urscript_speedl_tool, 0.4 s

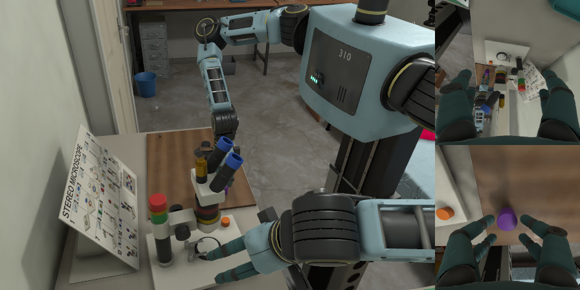R 25 726 812, 0 100 0, -14 0 99, 40, tips 19 -28 131, 19 28 131, -19 28 131, -19 -27 131. L 63 464 338, -25 84 49, -89 0 -46, 112, tips 19 66 131, 19 -66 131, -19 -66 131, -19 66 131. Base. Camera 811, 1 59 81, 100 -1 0

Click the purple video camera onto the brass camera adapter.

speedl(in_tool([0.002, -0.002, 0.015, 0.00, 0.00, 0.00]), a=5) # right
rq_move(165) # right
set_thumb([0.000, 0.000, 0.000]) # right
set_index([0.000, 0.000, 0.000]) # right
set_middle([0.000, 0.000, 0.000]) # right
set_ring([0.000, 0.000, 0.000]) # right
speedl(in_tool([0.000, 0.000, 0.000, 0.00, 0.00, 0.00]), a=5) # left
rq_move(0) # left
set_thumb([0.000, 0.000, 0.000]) # left
set_index([0.000, 0.000, 0.000]) # left
set_middle([0.000, 0.000, 0.000]) # left
set_ring([0.000, 0.000, 0.000]) # left
set_base([0.000, 0.000, 0.000])
